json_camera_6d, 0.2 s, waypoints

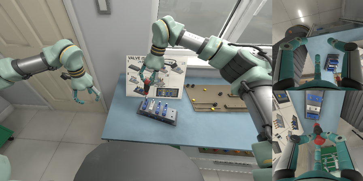R 64 -47 547, -16 75 65, -64 42 -64, 14, tips 0 -12 143, 14 9 145, -14 9 144. L -239 35 544, 0 69 72, -24 -70 67, 63, tips 0 39 147, 34 -20 147, -34 -20 146. Base. Head 5 46. Camera 1395, 0 -69 -72
{"right": {"position": [0.064, -0.047, 0.547], "rotation": [0.750, 0.520, -0.409, -0.641, 0.418, -0.644], "gripper": 0.014, "thumb": [0.000, -0.012, 0.143], "index": [0.014, 0.009, 0.145], "middle": [-0.014, 0.009, 0.144]}, "left": {"position": [-0.239, 0.035, 0.544], "rotation": [-0.970, 0.176, -0.168, -0.244, -0.701, 0.670], "gripper": 0.063, "thumb": [0.000, 0.039, 0.147], "index": [0.034, -0.020, 0.147], "middle": [-0.034, -0.020, 0.146]}, "base": [0.000, 0.000, 0.000], "head": [0.082, 0.798]}

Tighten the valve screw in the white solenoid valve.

{"right": {"position": [0.065, -0.044, 0.547], "rotation": [0.638, 0.597, -0.486, -0.750, 0.339, -0.568], "gripper": 0.000, "thumb": [-0.001, -0.008, 0.141], "index": [-0.012, 0.003, 0.129], "middle": [0.011, 0.004, 0.130]}, "left": {"position": [-0.238, 0.034, 0.544], "rotation": [-0.970, 0.176, -0.168, -0.244, -0.701, 0.670], "gripper": 0.063, "thumb": [0.000, 0.039, 0.147], "index": [0.034, -0.020, 0.147], "middle": [-0.034, -0.019, 0.146]}, "base": [0.000, 0.000, 0.000], "head": [0.081, 0.798]}
